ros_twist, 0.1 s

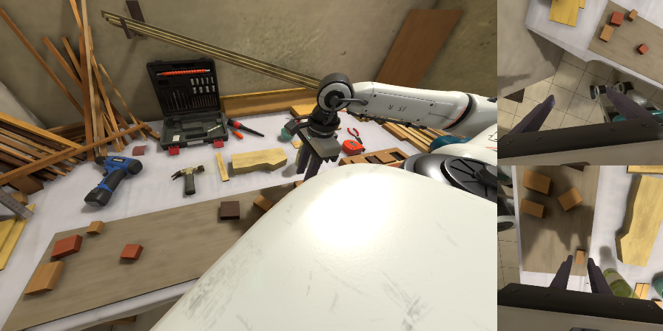R 232 -428 67, 0 0 -100, 82 -58 0, 37. L 330 330 225, 0 0 -100, 0 -100 0, 128. Base. Camera 125 -59 462, 48 -51 -71, -73 -68 0

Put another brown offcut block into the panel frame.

right_twist: {linear: {x: -0.006, y: -0.005, z: -0.092}, angular: {x: 0.00, y: 0.00, z: -0.16}}
right_gripper: {position: 0.037}
left_twist: {linear: {x: 0.000, y: 0.000, z: 0.000}, angular: {x: 0.00, y: 0.00, z: 0.00}}
left_gripper: {position: 0.128}
cmd_vel: {linear: {x: 0.000, y: 0.000}, angular: {z: 0.00}}
